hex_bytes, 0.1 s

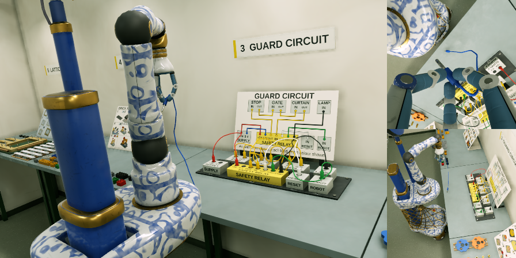R -125 158 1185, 0 100 -3, 47 2 88, 13, tips 0 -17 146, 12 4 146, -14 4 146. Base. Camera 1322, -3 24 97, 99 12 0

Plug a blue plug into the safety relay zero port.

7958C28C17BE7FF804FFF800800800800800800800800800800800800
